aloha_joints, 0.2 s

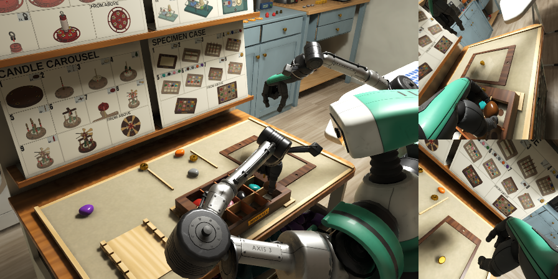R joints 140 56 -86 105 85 -87 49, 579 -202 185, 2 1 -100, 100 0 2, 19, tips 15 23 124, 15 71 125, 6 43 74, -9 40 66, -21 39 59. L joints 139 56 -90 137 96 -63 37, 407 37 80, -1 0 -100, -65 76 0, 15, tips 15 -25 124, 15 -65 125, 7 -45 63, -10 -42 56, -22 -42 51. Torso joints 82. Base. Camera -51 763 709, 60 -62 -50, -72 -70 1
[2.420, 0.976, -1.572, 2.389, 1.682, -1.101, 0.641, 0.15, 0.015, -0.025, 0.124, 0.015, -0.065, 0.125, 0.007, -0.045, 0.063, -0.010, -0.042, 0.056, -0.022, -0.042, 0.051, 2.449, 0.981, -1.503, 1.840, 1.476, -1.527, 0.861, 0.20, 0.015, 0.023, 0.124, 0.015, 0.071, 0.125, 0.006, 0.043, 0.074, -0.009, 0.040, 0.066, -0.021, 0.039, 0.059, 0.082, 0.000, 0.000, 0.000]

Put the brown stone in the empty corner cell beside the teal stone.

[2.414, 0.975, -1.577, 2.389, 1.672, -1.095, 0.642, 0.00, 0.016, -0.036, 0.121, 0.017, -0.054, 0.122, 0.007, -0.044, 0.064, -0.010, -0.042, 0.056, -0.021, -0.042, 0.051, 2.448, 0.981, -1.503, 1.840, 1.475, -1.526, 0.861, 0.20, 0.015, 0.023, 0.124, 0.015, 0.071, 0.125, 0.006, 0.043, 0.074, -0.009, 0.040, 0.065, -0.021, 0.039, 0.059, 0.082, 0.000, 0.000, 0.000]
